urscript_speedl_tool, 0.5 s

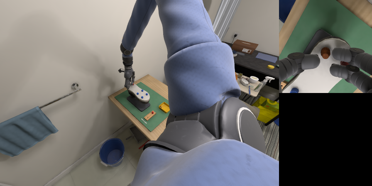R -87 675 786, 0 100 0, 29 0 96, 17, tips 0 -21 159, 15 19 160, -15 18 160. Base. Head -50 44. Camera 848, 0 70 72, 100 0 0

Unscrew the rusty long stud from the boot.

speedl(in_tool([0.006, -0.011, -0.002, -0.01, 0.01, 1.81]), a=5)
rq_move(228)
set_thumb([0.000, 0.000, 0.000])
set_index([0.000, 0.000, 0.000])
set_middle([0.000, 0.000, 0.000])
set_base([0.000, 0.000, 0.000])
set_head([0.00, 0.00])
